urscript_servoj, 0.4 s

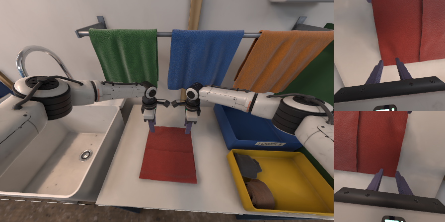R joints 79 21 -96 70 84 -77 -37, 540 -118 824, -1 0 -100, 100 -6 -1, 46. L joints 88 11 -114 62 101 -68 -44, 551 81 824, -1 0 -100, -100 6 1, 46. Torso joints 386. Base. Head 0 45. Camera 152 0 1357, 71 0 -71, 0 -100 0
servoj([1.3770, 0.3589, -1.6737, 1.2168, 1.4683, -1.3519, -0.6371]) # right
rq_move(164) # right
servoj([1.5439, 0.1870, -1.9939, 1.0855, 1.7606, -1.1883, -0.7607]) # left
rq_move(164) # left
set_torso([0.386])
set_base([0.000, 0.000, 0.0000])
set_head([-0.0003, 0.7869])

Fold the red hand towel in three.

servoj([1.3743, 0.3602, -1.6755, 1.2185, 1.4601, -1.3424, -0.6337]) # right
servoj([1.5400, 0.1853, -1.9938, 1.0814, 1.7564, -1.1818, -0.7603]) # left
set_base([0.000, 0.000, 0.0001])
set_head([0.0016, 0.7870])
